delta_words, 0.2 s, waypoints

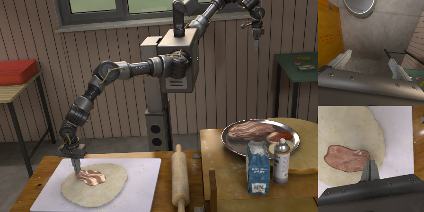R -459 924 1352, 0 100 1, -97 -1 25, 2. L 549 670 2164, 0 100 0, 20 0 98, 110. Base. Camera 978, -4 43 90, 100 9 0

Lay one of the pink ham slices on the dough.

R left 14 down 7 away 3 tipaway 0 open 17 L right 1 B500500500
